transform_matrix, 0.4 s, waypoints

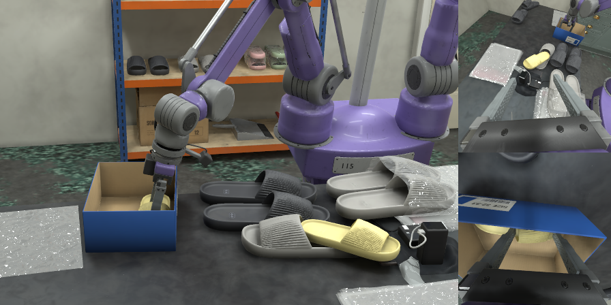R 279 -635 765, -7 -23 -97, 99 -13 -4, 80. L 428 36 1030, 10 -76 -64, -93 -29 20, 80. Camera 1511 -727 1425, -90 19 -38, 20 98 2
right matrix: 0.118 0.991 -0.071 0.279 0.965 -0.131 -0.226 -0.635 -0.233 -0.042 -0.971 0.765; gripper: 0.080
left matrix: 0.341 -0.935 0.098 0.428 -0.578 -0.291 -0.762 0.036 0.741 0.203 -0.640 1.030; gripper: 0.080

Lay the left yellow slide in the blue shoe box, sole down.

right matrix: 0.111 0.992 -0.062 0.285 0.965 -0.122 -0.231 -0.618 -0.237 -0.035 -0.971 0.840
